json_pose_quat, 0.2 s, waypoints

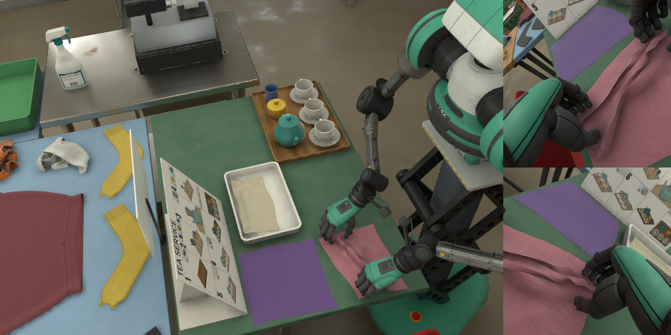R 397 62 17, 5 9 -99, 99 10 6, 34, tips 15 22 124, 21 72 125, 4 72 125, -13 72 122, -28 75 109. L 356 234 17, 0 -6 -100, -99 11 -1, 37, tips 15 -21 124, 21 -73 126, 4 -73 125, -13 -73 121, -28 -76 109. Base. Camera 759 861 1282, -10 -67 -73, -97 22 -7
{"right": {"position": [0.397, 0.062, 0.017], "rotation": [0.012, -0.668, -0.742, -0.049], "gripper": 0.034, "thumb": [0.015, 0.022, 0.124], "index": [0.021, 0.072, 0.125], "middle": [0.004, 0.072, 0.125], "ring": [-0.013, 0.072, 0.122], "little": [-0.028, 0.075, 0.109]}, "left": {"position": [0.356, 0.234, 0.017], "rotation": [0.021, 0.668, -0.744, 0.024], "gripper": 0.037, "thumb": [0.015, -0.021, 0.124], "index": [0.021, -0.073, 0.126], "middle": [0.004, -0.073, 0.125], "ring": [-0.013, -0.073, 0.121], "little": [-0.028, -0.076, 0.109]}, "base": [0.000, 0.000, 0.000]}

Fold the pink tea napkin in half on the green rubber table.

{"right": {"position": [0.397, 0.062, 0.013], "gripper": 0.035}, "left": {"position": [0.356, 0.235, 0.015], "little": [-0.027, -0.076, 0.109]}}
